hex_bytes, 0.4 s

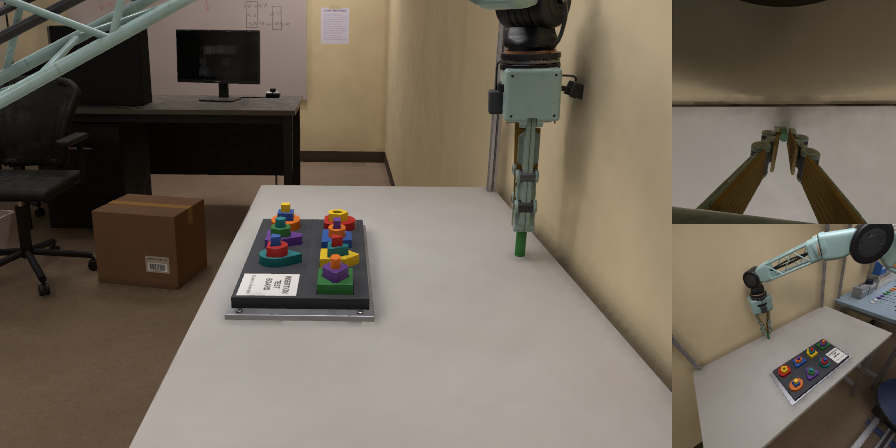R 311 307 1069, 5 100 0, -15 1 -99, 15. Base. Camera 378, 0 29 96, 100 -1 0

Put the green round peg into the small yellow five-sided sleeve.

5347B667080F7F87DFF3F800800800
